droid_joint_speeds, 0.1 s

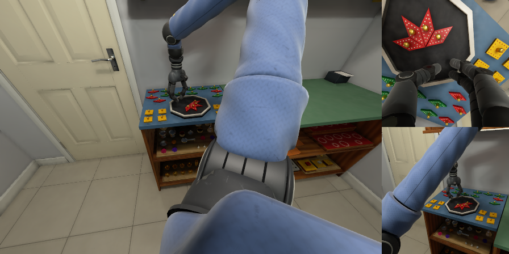R joints -4 132 -24 106 -50 33 45, 517 -771 852, 0 1 -100, 42 91 1, 18, tips 0 -21 177, 15 19 178, -15 20 178. Torso joints 444. Base. Head -64 39. Camera 90 -85 1270, 34 -69 -63, -90 -44 0

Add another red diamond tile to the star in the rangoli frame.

[-0.62, 0.00, 0.51, -0.46, -0.03, 0.18, 0.20, 0.88, 0.000, 0.000, 0.000, 0.000, 0.000, 0.000, 0.000, 0.000, 0.000, 0.013, 0.000, 0.000, 0.00, 0.00, 0.00]
